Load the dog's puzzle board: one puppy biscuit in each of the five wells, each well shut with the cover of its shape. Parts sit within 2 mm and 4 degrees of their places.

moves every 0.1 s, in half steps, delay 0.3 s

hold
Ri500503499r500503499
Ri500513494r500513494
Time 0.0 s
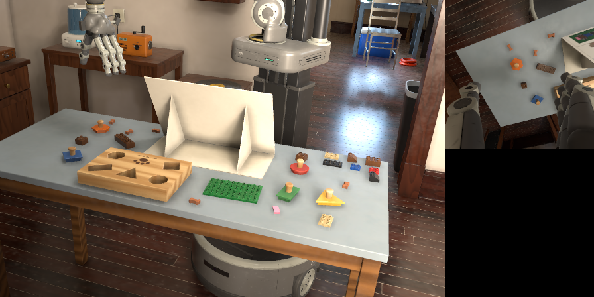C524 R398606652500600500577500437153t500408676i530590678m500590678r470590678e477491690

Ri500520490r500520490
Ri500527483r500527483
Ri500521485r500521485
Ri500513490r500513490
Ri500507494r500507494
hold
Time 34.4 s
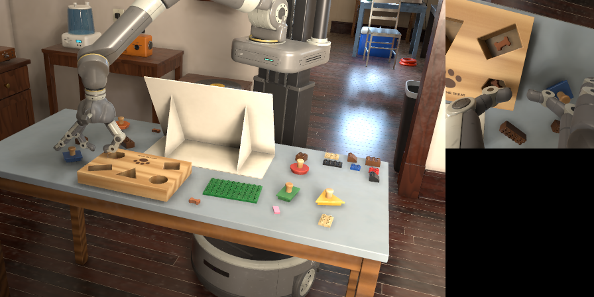C524 R412657584500600500402500519027t500474658i530622659m500524659r470625657e480528623

R503498559500536500500
R506500559501538499500
R508500558501538499500
R512500559500536500500
R516500558500536500500
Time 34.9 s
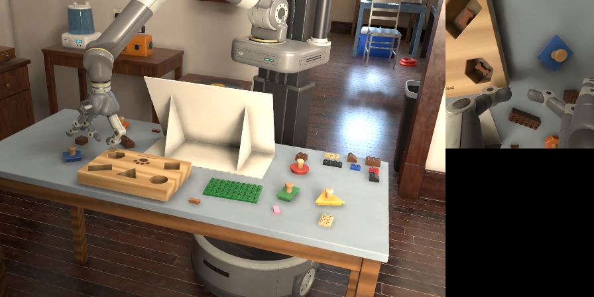C524 R412657601500600499415500553028t500473658i530622659m500524660r470625657e480521627

R518500556501538499500
R519500555501538499500
R522500552500536500500
R526500553501536501500
R526500553503538500500e504478513
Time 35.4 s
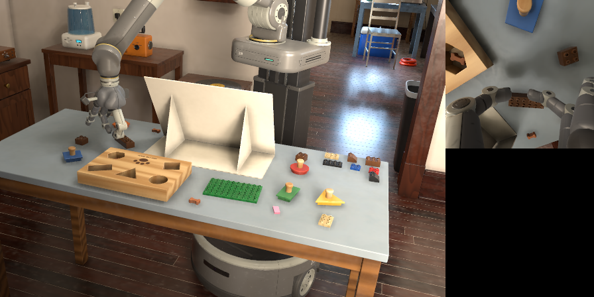C524 R415657616500600499437500578028t500473658i530622659m500524660r470625657e481515631

R530500552501538499500e503478514
R533500552500536500500e506480511
R534498551500536500500e509480511
R537500551500538500500
R539500549500538500500
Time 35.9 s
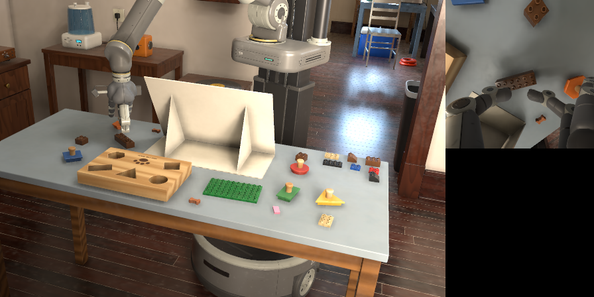C524 R422657630500600500470500595028t500473658i530622659m500524660r470625657e482509634

R543500548501536499500
R547500546501536499500
R549500548500538500500
R547500546500536500500
R546502539501530499500
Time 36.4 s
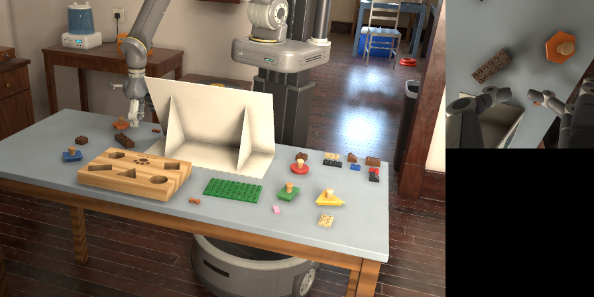C524 R433657646500600500509500600028t500473658i530622659m500524660r470625657e484503638

R537504528501524499500
R523506517500514500500
R511508508500508500500
hold
hold
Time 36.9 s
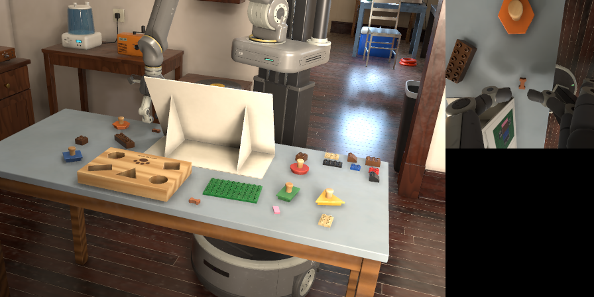C524 R446657657500600500539500592028t500473658i530622659m500524660r470625657e485499642

hold
hold
hold
hold
hold
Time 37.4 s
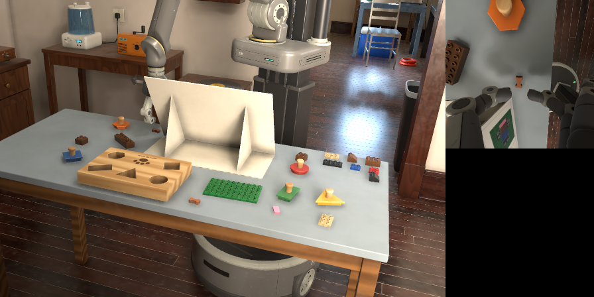C524 R447658658500600500542500591028t500473658i530622659m500524660r470625657e484499643

R500502500
R500508500
R500520500
R499530499
R499538499500498500500
R500540500
R500532500
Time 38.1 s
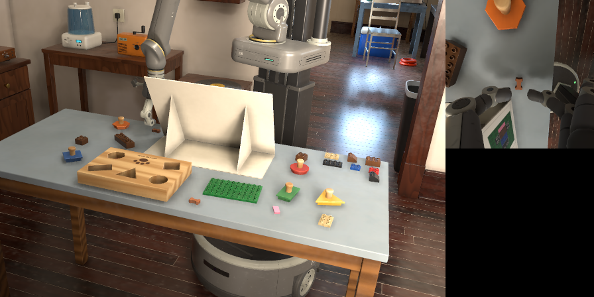C524 R447662658500600500543500590028t500473658i530622659m500524660r470625657e482500643

R500520500
R501510501
R501504499
hold
hold
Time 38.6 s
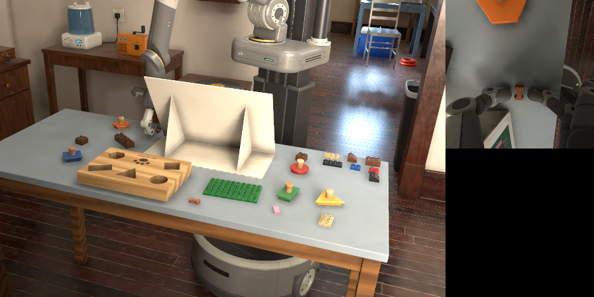C524 R447670658500600500542500591028t500473658i530622659m500524660r470625657e476507645

Rt500506500i500502498m500496500
hold
R501502501m500496500
Rt500503500m500496500
Rm500496501
Rt500502501m500496501
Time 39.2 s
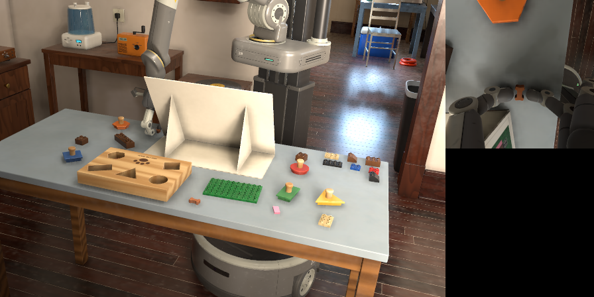C524 R447670657500600500542500591020t500478657i530622660m500521659r470625657e476507645

Rt500503501m500496501
Rt500499499i500502498m500499499r500499501
R500500500t500499499i500500499r500497502
R500492500i500499500r500496503
R497474497t500501500m500498500r500497503
R494452494500498500500i500503498r500495504
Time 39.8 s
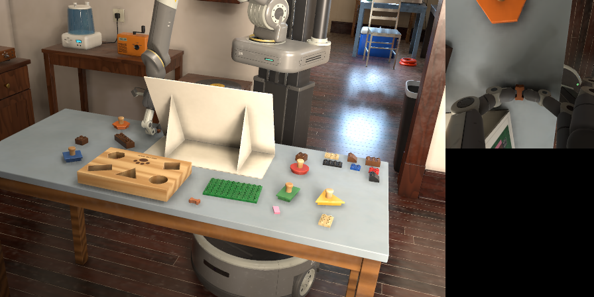C524 R447670658500600500542500591015t500479658i530621661m500517660r470624658e476507645

R481444482500492500500i500504497
R461448465500482500500t500502500
R444462448501474499500r500498501
R436482434501468499500m500498499
R436496426500464500500
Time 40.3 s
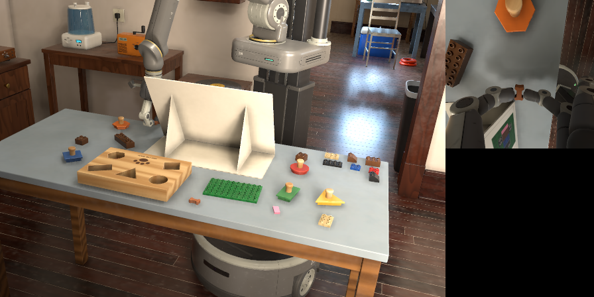C524 R444660655499600500538500593015t500479658i530618663m500517660r470617663e482502642

R440500424500464500500
R447500426500464500500
R454500424499464501500
R461500423499464501500
R467500423499466501500
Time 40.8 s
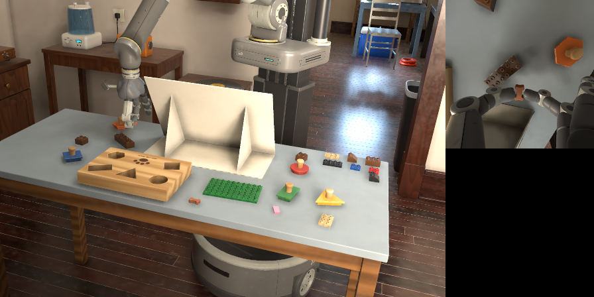C524 R427656636500600501506499600015t500479658i530619662m500517660r470615664e486507632

R474500424499466501500
R479500424499464501500
R488500421499464499500
R494500421499464499500
R501500422499464501500
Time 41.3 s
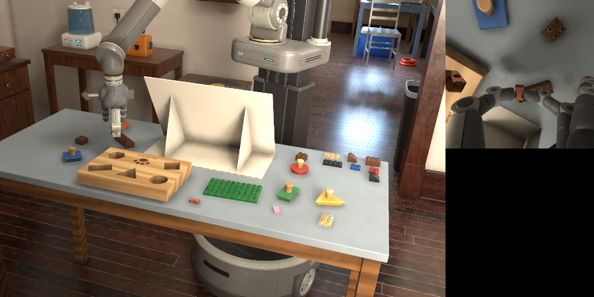C524 R417656615500600501472499596015t500479658i530619662m500517660r470615664e485515626

R509500422499464501500
R516498421499466501500
R519498421499466501500
R527500421500464500500
R535500419500464500500
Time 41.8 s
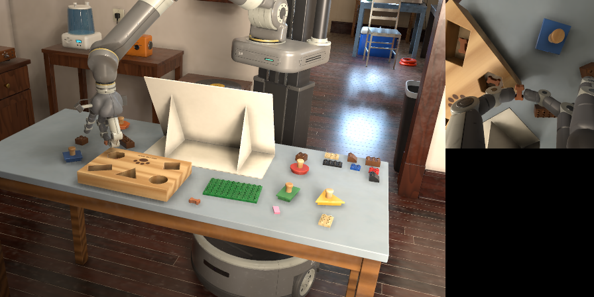C524 R417656593500600500440500580015t500479658i530619662m500517660r470615664e486521621

R540500419499466501500
R549500419497464500500
R553500420500464500500
R557500422500466500500
R553504434500472500500
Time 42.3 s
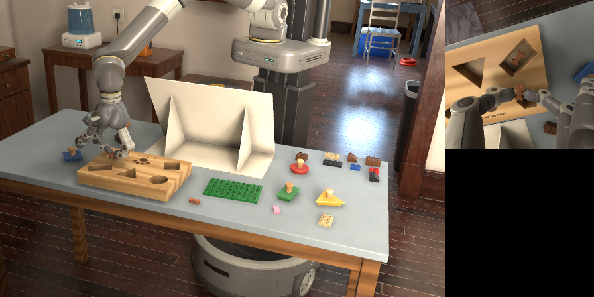C524 R427656570500600500417500556015t500479658i530619662m500517660r470615664e491526614

R539512454500480500500
R524516473499488499500
R508514489
R501510499
hold
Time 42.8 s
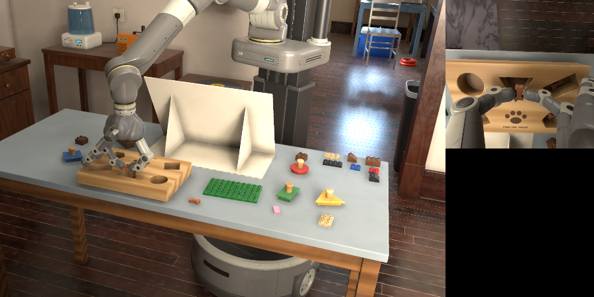C524 R440658553500600500405500531015t500479658i530619662m500517660r470615664e498530608

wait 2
Rt500501500m500499500
R500498500t500499500m500499500
Rt500498500m500502500
Rt500497500m500503500
Rt500496500m500504500
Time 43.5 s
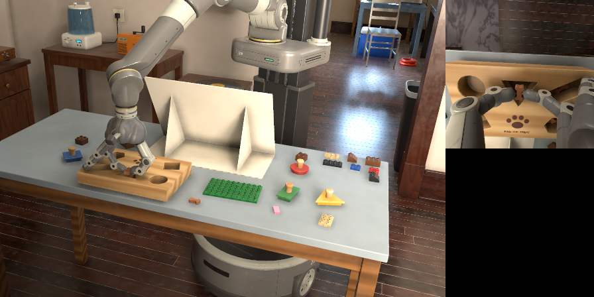C524 R440659552500600500405500531015t500479658i530619662m500517660r470616664e498532607

Rt500495500i500501499m500506500r500503498
Ri500503497r500506495
Rt500498500i500504496r500507494
hold
R500498500r500503498
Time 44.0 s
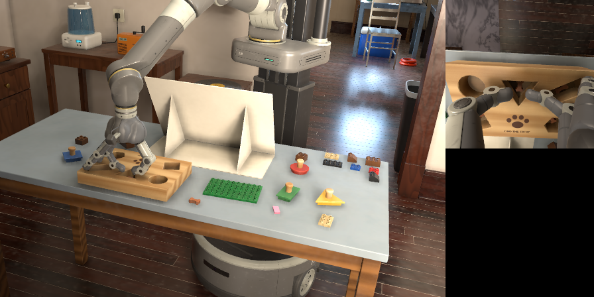C524 R440659552500600500405500531023t500475658i530619662m500522660r470617663e498532607

R500492500i500503497r500502499
R500484500
R500470500i500506494
R501464501
R501472501
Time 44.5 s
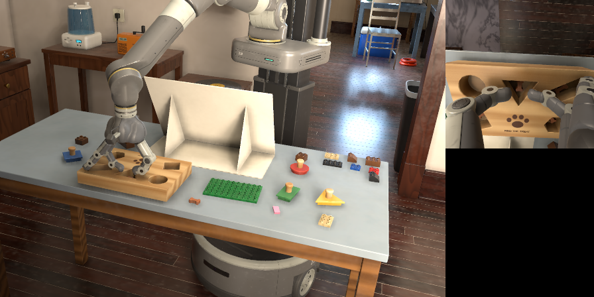C524 R440658552500600500405500531028t500473658i530618663m500525660r470625657e498531607

R499484501
hold
hold
hold
Rt500499501i500505496m500501501
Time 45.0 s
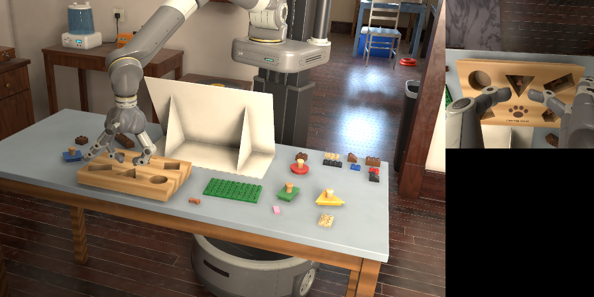C524 R441652552500600500405500531029t500473658i530619662m500525660r470625657e499526609

Rt500490510m500511509
Rt500468520i500505496m500533518
Rt500449518m500549517
Rt500447507i500502498m500551507
Rt500465499
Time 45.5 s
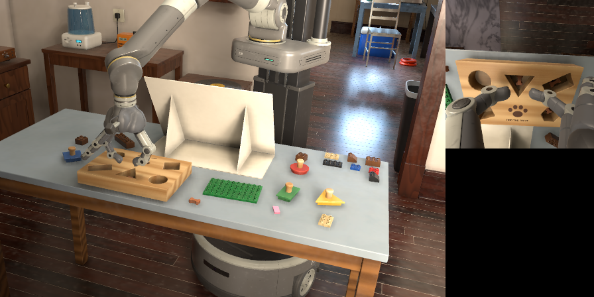C524 R440651552500600500405500531042t500467664i530622660m500532667r470625657e499526609

Rt500482496m500516497
Rt500493498
hold
R501500499t500504500m500494500
R504500499500498500500t500511500m500488500
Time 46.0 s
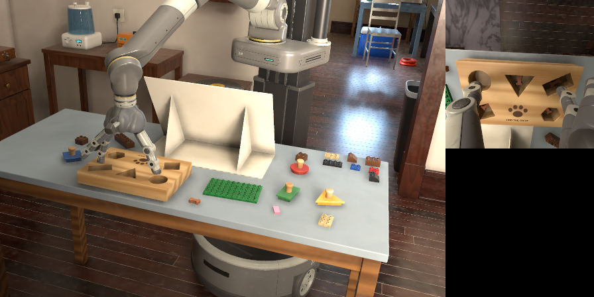C524 R440651552500600500405500531153t500410677i530624657m500588679r470625657e499526609

R508500497500492500500t500511500m500488500
R518498493500484500500t500509499m500489500
R528498488500476500500t500508499m500489500
R537500485500470500500t500507499m500489499
R541502484501466501500t500506500m500489500
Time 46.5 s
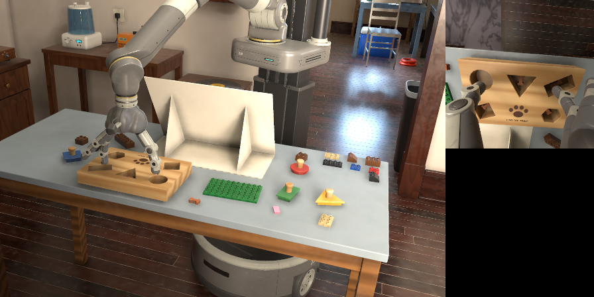C524 R442651552500600500404500527135t500419677i530625657m500577678r470625657e500526609

R542500483500464500500t500507500m500488500
R542500483500464500500t500508500m500488500
R541500484500464500500t500509500m500488500
R542500483500464500500t500509500m500488500
R542500483500466500500t500509500m500488500
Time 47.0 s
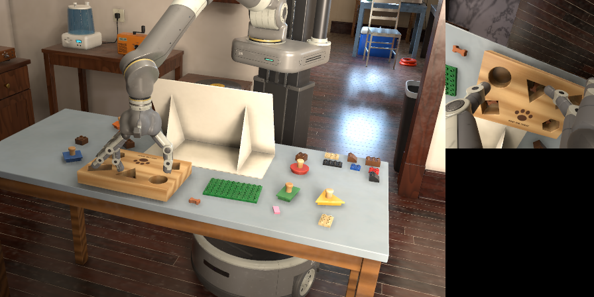C524 R451651547500600500400500499111t500428676i530625657m500561678r470625657e503523608

R542498483501466499500t500509500m500488500
R542498483500464500500t500510500m500488500
R542500483500464500500t500510500m500488500
R541500484500464500500t500509500m500488500
R541500484500464500500t500511500m500489500
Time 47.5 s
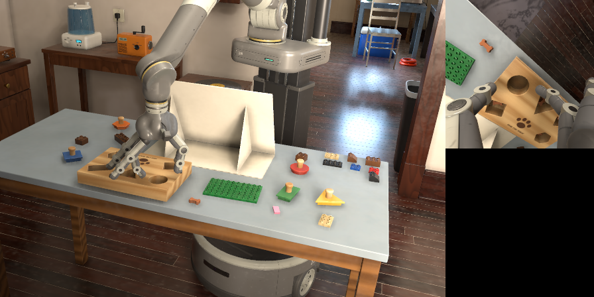C524 R464651542500600500408500462077t500441676i530625657m500541678r470625657e507521607

R542500483500466500500t500512500m500495500
R542500483501466499500t500512500m500496500
R542500483501464499500t500513500
R539500483500464500500t500513499
R541502484500466500500t500502499m500497499
